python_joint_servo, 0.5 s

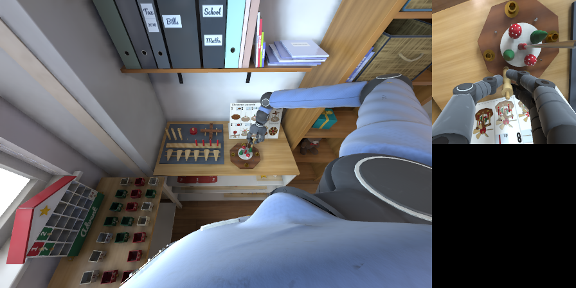R joints 70 68 -100 98 -62 -12 69, 620 -558 123, -1 -1 -100, 66 75 -1, 4, tips 0 -13 176, 15 13 177, -15 14 178. Torso joints 933. Base. Head -23 53. Camera 124 -39 980, 55 -23 -80, -39 -92 0
arm.servo_j([1.219, 1.190, -1.753, 1.708, -1.090, -0.203, 1.210])
arm.gripper.move(0.004)
arm.move_thumb(0.000, -0.013, 0.176)
arm.move_index(0.015, 0.013, 0.177)
arm.move_middle(-0.015, 0.014, 0.178)
torso.move(0.933)
base.move(0.000, 0.000, 0.000)
head.move(-0.403, 0.926)

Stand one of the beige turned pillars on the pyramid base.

arm.servo_j([1.154, 1.191, -1.667, 1.712, -1.116, -0.218, 2.170])
arm.gripper.move(0.000)
arm.move_thumb(0.000, -0.006, 0.173)
arm.move_index(0.015, 0.006, 0.175)
arm.move_middle(-0.015, 0.004, 0.173)
head.move(-0.401, 0.925)
